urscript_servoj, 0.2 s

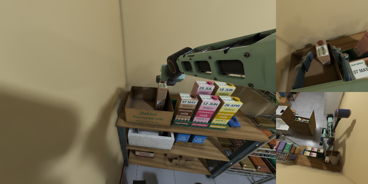R joints -25 -14 -17 122 -29 26 33, 532 9 264, 75 -6 -66, -8 -100 0, 74. Torso joints 179. Base. Head 4 35. Camera 7 140 552, 81 5 -58, 6 -100 0
servoj([-0.4349, -0.2376, -0.2946, 2.1314, -0.5128, 0.4460, 0.5678])
rq_move(119)
set_torso([0.179])
set_base([0.000, 0.000, 0.0000])
set_head([0.0630, 0.6189])

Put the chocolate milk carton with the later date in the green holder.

servoj([-0.4352, -0.2337, -0.2975, 2.1340, -0.5121, 0.4378, 0.5658])
